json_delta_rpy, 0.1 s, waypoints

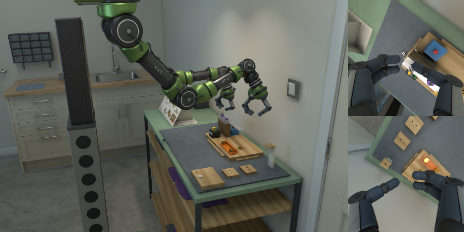R 693 -154 277, -3 4 -100, -70 71 5, 24, tips 0 -21 129, 12 20 130, -12 20 131. L 710 249 182, -5 34 -94, 48 -81 -32, 22, tips 0 20 129, 12 -19 131, -12 -19 131. Base. Camera -39 -1376 778, 24 91 -34, 96 -27 -3

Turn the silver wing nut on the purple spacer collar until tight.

{"right": {"position": {"x": 0.0, "y": 0.2, "z": 0.0}, "rotation": {"roll": -0.6, "pitch": -0.2, "yaw": 0.0}, "thumb": {"thumb_x": 0.0, "thumb_y": 0.1, "thumb_z": -0.3}, "index": {"index_x": 0.0, "index_y": -0.1, "index_z": 0.1}, "middle": {"middle_x": 0.0, "middle_y": 0.8, "middle_z": -0.1}}, "left": {"position": {"x": -10.4, "y": -13.5, "z": -3.4}, "rotation": {"roll": -5.2, "pitch": 2.4, "yaw": 9.0}, "thumb": {"thumb_x": 0.0, "thumb_y": 0.0, "thumb_z": 0.3}, "index": {"index_x": 0.0, "index_y": 0.4, "index_z": -0.7}, "middle": {"middle_x": 0.0, "middle_y": 0.1, "middle_z": 0.1}}, "base": {"forward": 0.0, "left": 0.6, "turn_left": 0.0}}
